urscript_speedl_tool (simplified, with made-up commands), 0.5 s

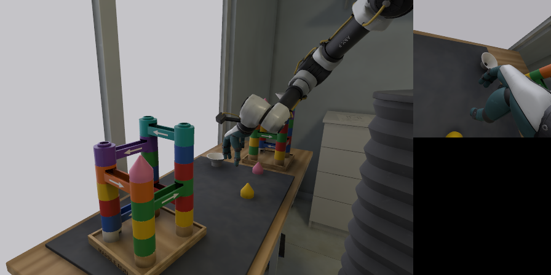R 97 303 808, 0 100 0, -33 0 94, 56, tips 15 11 124, 24 82 126, 7 82 125, -10 40 66, -21 39 60. Base. Camera 410, 1 27 96, 100 -2 0

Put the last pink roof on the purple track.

speedl(in_tool([-0.033, 0.013, 0.022, 0.01, 0.01, 0.07]), a=5)
rq_move(106)
set_thumb([0.000, 0.000, 0.000])
set_index([0.000, 0.000, 0.000])
set_middle([0.000, 0.000, 0.000])
set_ring([0.000, 0.000, 0.000])
set_little([0.000, 0.000, 0.000])
set_base([0.000, 0.000, 0.000])
